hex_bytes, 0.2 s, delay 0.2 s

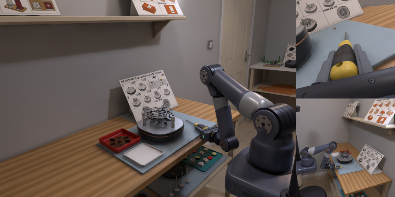R 267 547 1088, -40 6 92, 92 0 40, 32. Base. Camera 571, -2 31 95, 100 5 0

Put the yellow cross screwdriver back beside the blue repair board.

80080080080080080093D800800800
